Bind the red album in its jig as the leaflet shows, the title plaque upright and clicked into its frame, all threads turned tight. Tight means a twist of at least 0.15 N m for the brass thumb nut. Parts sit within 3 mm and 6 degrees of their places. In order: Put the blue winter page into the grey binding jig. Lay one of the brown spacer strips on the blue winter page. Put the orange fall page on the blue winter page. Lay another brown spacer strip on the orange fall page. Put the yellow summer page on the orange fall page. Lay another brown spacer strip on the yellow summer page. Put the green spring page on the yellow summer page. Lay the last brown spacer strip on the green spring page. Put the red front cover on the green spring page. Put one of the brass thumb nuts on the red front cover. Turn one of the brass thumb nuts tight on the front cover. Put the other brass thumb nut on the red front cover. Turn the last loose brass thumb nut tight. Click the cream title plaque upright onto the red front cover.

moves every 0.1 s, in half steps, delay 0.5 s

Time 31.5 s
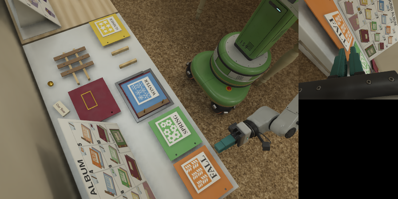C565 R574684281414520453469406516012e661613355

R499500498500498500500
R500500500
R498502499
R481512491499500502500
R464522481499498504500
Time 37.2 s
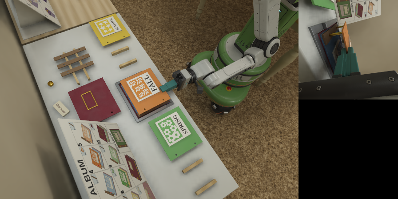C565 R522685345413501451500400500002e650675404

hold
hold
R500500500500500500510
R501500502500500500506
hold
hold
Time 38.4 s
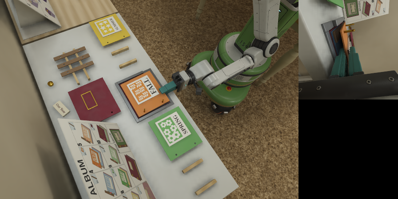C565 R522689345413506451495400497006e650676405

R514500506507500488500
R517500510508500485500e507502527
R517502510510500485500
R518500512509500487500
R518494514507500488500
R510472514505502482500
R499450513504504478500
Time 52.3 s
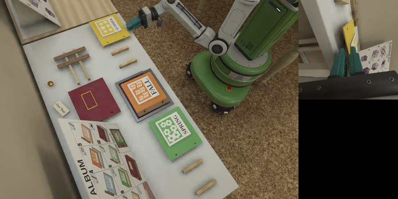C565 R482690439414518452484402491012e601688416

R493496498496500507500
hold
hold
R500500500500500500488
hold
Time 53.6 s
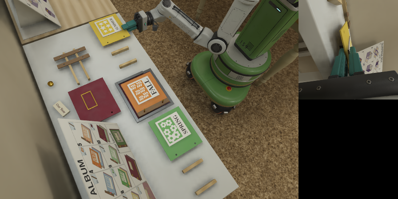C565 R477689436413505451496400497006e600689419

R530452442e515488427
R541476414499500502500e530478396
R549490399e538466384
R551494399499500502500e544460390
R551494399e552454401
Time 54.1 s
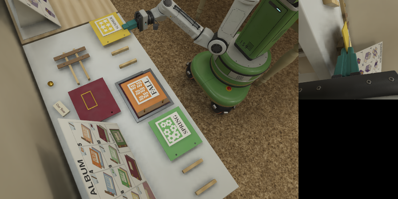C565 R478685434413505451496400497002e600688417

R551494399e557450412
R551494399499498502500
R549496399
R549494399
R550494401501500502500
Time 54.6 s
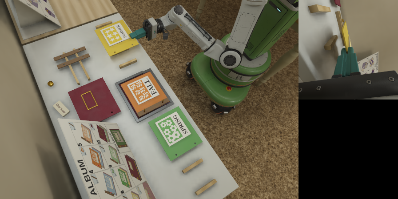C565 R489680411413504451497400498002e608682392

R552494401
R552496401499500502500e571440470
R550494401
R550494401499500502500
R549494399
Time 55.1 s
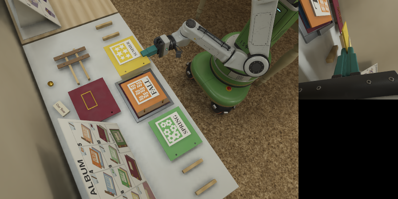C565 R502678384413503451498400499002e624666370

R547498406499498502500
R535514432
R519528464
R508522485
hold
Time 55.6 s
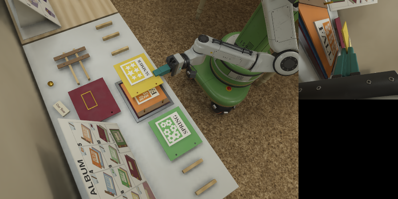C565 R516677358413501451500400499002e642649361

hold
hold
hold
hold
hold
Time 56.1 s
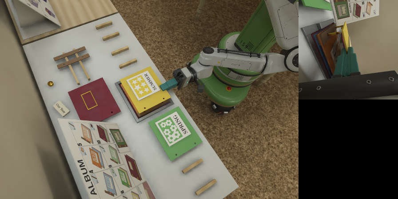C565 R522681345413500451500400500002e650645362

R498498501
hold
R500498500
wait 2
R500504500500502500500
R500512500
R500514500
R501514502
R500520500503500495500
R500524500506500490500
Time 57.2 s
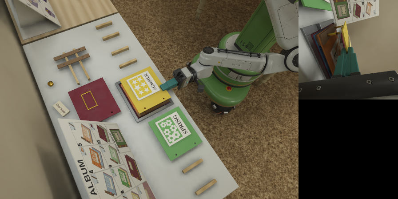C565 R522681345413500451500400500002e650645362

hold
R501504502501500498500
hold
hold
R500498500500500500510
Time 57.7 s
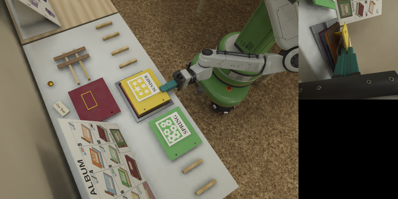C565 R522685345413502451499400499002e649646363

R500498500500500500506
hold
hold
hold
hold
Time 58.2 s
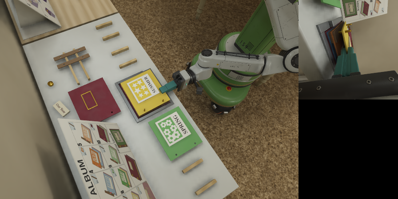C565 R522687345413506451495400497002e649645362

R500500500
hold
hold
R505500505504500493500
R512502507507500488500
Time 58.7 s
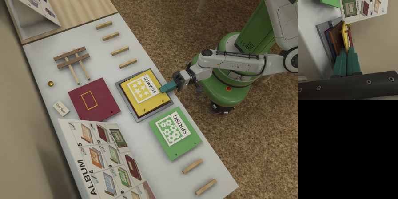C565 R522687345413506451495400497006e649645361

R517500508508500485500
R517502510508500485500
R518500512508500485500
R518496514508500485500
R510472514505502482500
R495450518502506479528
R469450531491510475500
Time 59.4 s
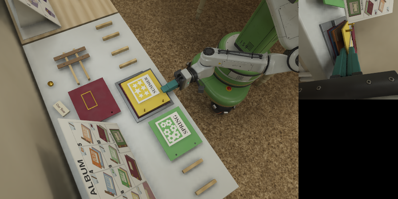C565 R524687346414514452488401493006e649639358

R447464542481516476500
R431478544477518477500
R426484539475518478500e372460463
R416492535473518478500e369464470
R411496531473520476500e384484486
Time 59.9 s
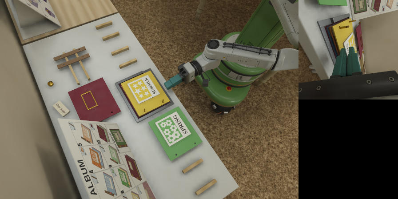C565 R527682350416530454472405488006e645623349

R406500528475518476500e387490496
R406502528475518478500e391492503
R406504528475518478500e393492511
R406504526475518478500
R406502526475520478500
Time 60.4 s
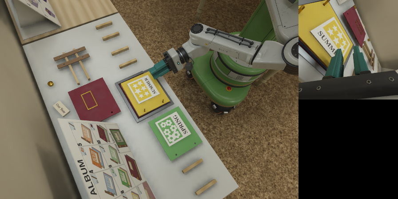C565 R509676361417539460453413514029e615611338

R406502528475520478500
R408502527475518478500
R407504525475518478500
R407504525475520478500
R406502526475520478500
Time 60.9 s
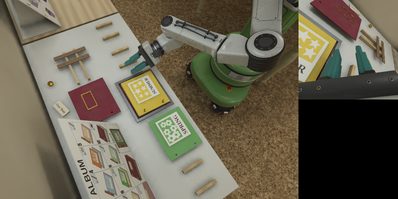C565 R484677368420547464441431542034e585608340

R406502526475518478500
R407504525475518478500
R407502525475520478500
R409502525473520478500
R415500523476518480500
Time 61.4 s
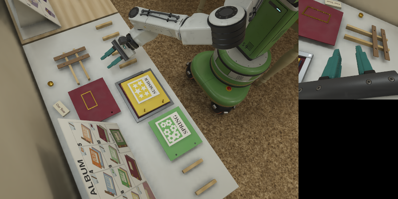C565 R459678375424555466439456566034e556598352

R425500523480514481500
R456500512487510489500
R485500504495504497500
hold
hold
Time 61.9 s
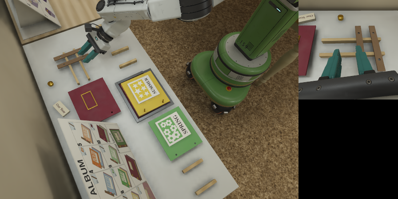C565 R433679382430561464446487583034e534593372

hold
hold
R502500499
hold
R502500499
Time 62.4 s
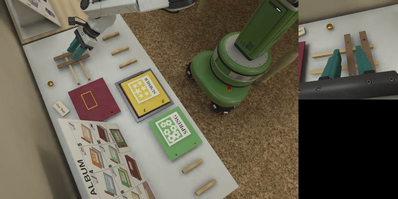C565 R423679385433564463452500587034e527595382

hold
hold
R493520496
R485540492499498498500
R488542493
R495528497500500500500
R500514500e496508507
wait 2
